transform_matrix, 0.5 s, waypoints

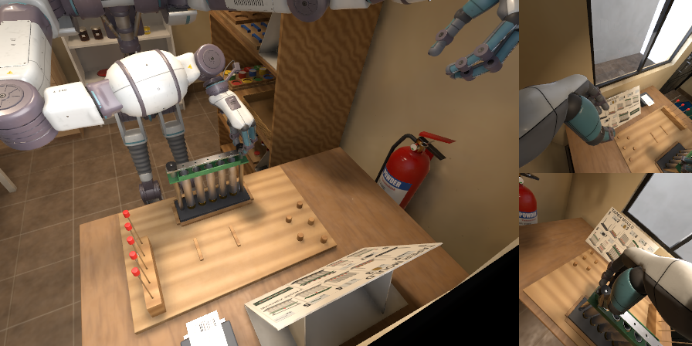R 509 228 249, 0 1 -100, 96 27 0, 17, tips 21 39 152, 34 76 154, 8 78 154. L 808 542 596, -26 -47 -85, -96 21 18, 42, tips 22 -27 153, 30 -89 155, 6 -89 154. Base. Camera 1145 -17 807, -63 32 -71, 41 91 4
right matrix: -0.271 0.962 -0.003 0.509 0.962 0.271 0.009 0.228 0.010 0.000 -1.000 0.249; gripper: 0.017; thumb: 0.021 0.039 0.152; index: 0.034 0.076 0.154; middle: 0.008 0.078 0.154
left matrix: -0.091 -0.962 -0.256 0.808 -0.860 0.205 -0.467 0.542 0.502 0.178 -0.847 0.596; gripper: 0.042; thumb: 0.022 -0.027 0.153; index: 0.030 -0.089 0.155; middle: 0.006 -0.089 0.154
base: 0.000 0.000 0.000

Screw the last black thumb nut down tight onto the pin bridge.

right matrix: -0.097 0.995 0.006 0.510 0.995 0.097 0.003 0.229 0.002 0.006 -1.000 0.250; gripper: 0.003; thumb: 0.024 0.069 0.141; index: 0.031 0.060 0.148; middle: 0.008 0.062 0.147
left matrix: -0.091 -0.963 -0.256 0.809 -0.860 0.205 -0.467 0.541 0.502 0.178 -0.846 0.596; thumb: 0.022 -0.026 0.153; middle: 0.006 -0.090 0.155
